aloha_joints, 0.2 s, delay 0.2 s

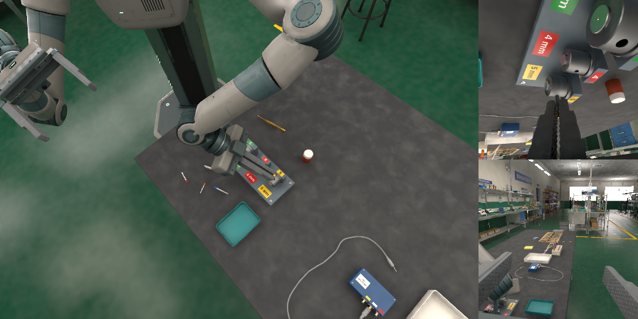R joints 40 20 -13 140 -129 75 21, 573 -50 364, 65 76 -7, 75 -65 -14, 128. L joints 98 34 -122 109 -121 104 -32, 625 369 74, 27 72 -65, -94 35 0, 5. Torso joints 654. Camera 891 339 793, -40 -7 -91, 1 100 -8
[1.713, 0.598, -2.135, 1.906, -2.109, 1.807, -0.567, 0.04, 0.691, 0.343, -0.226, 2.450, -2.254, 1.302, 0.364, 1.00, 0.654]

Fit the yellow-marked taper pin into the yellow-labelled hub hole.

[1.728, 0.691, -2.062, 1.894, -2.020, 1.677, -0.678, 0.00, 0.691, 0.343, -0.226, 2.450, -2.254, 1.302, 0.364, 1.00, 0.654]
